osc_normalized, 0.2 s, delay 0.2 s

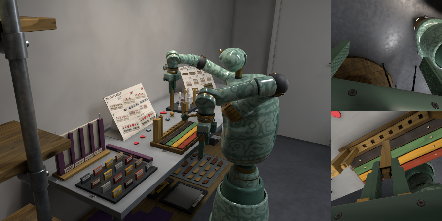R 493 -79 306, 1 -2 -100, -47 -88 1, 15. L 175 564 275, 0 1 -100, 0 -100 -1, 110. Base. Camera 13 1641 839, 27 -90 -35, -96 -29 0

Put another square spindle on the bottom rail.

[-0.002, 0.021, -0.242, 0.002, -0.001, 0.131, 0.86, 0.000, 0.000, 0.000, 0.000, 0.000, 0.000, -1.00, 0.000, 0.000, 0.000]
